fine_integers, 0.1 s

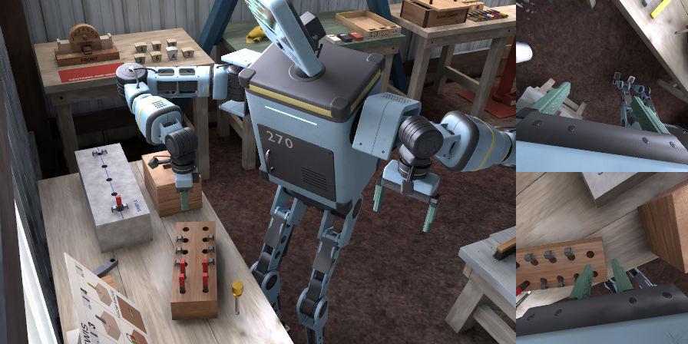R 363 -211 153, 0 -1 -100, -71 -71 1, 34. L 290 405 362, 0 0 -100, 0 -100 0, 110. Base. Camera 1240 649 1095, -68 -47 -56, -58 81 3
36349,-21094,15301,28964,-11951,47,3446,29009,40495,36176,-31390,-4,10,11000,0,0,0

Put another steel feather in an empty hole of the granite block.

36881,-15774,14388,28826,-12516,67,3446,29039,40529,36120,-31406,-5,14,11000,1,8,2
